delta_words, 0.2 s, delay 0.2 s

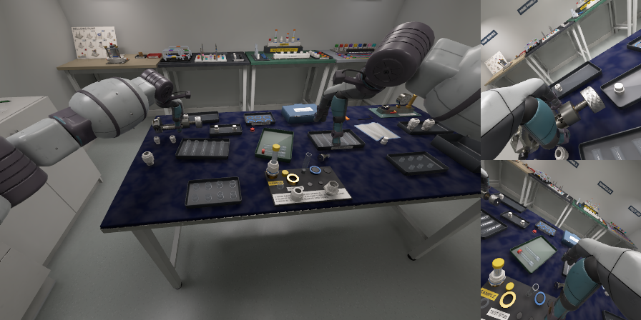R 272 300 508, 0 100 0, -2 0 100, 119, tips 21 -14 152, 30 130 154, 6 130 155. L -284 438 767, 0 100 1, 17 1 -99, 34, tips 22 -29 153, 30 -83 154, 6 -84 155. Base. Head -1 40. Camera 503, 0 65 76, 100 0 0

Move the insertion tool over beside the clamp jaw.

R up 1 near 1 tipaway 0t500500500i500500500 L right 54 up 44 near 62 cw 2 close 15t501485497i500510497m500505499 B500500500 E499500
